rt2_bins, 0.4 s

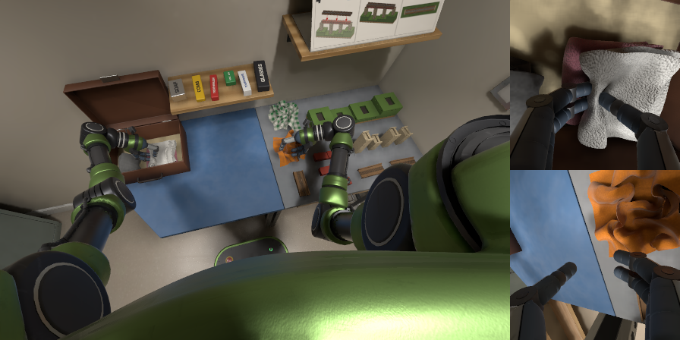R 489 -257 102, 13 48 -87, -22 -84 -50, 46, tips 0 -32 145, 12 31 147, -12 31 147. L 631 326 52, 3 -19 -98, -1 -98 19, 7, tips 0 12 142, 12 -11 145, -12 -14 146. Base. Camera 92 -14 879, 40 -10 -91, -24 -97 0

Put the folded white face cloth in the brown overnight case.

0 128 128 128 128 128 128 160 128 128 128 128 128 128 128 128 128 128 130 127 128 128 128 213 128 152 139 128 107 136 128 107 136 128 128 128
